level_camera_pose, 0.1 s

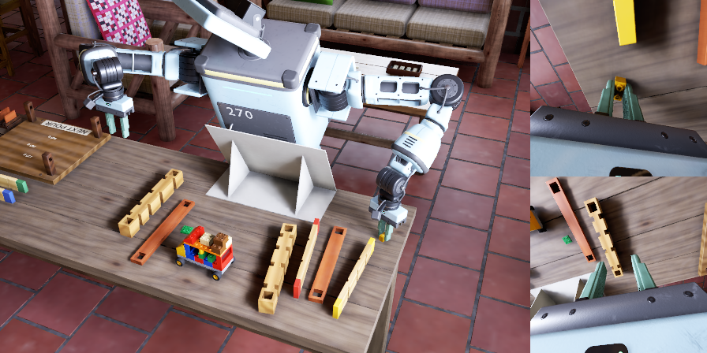R -477 933 1556, -2 100 0, -88 -1 47, 42. L 350 1226 1381, -1 100 -1, -64 0 77, 15. Base. Camera 1244, -1 58 81, 100 2 0
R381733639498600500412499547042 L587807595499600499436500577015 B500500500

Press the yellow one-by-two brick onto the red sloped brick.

L587805595499600499436500577000
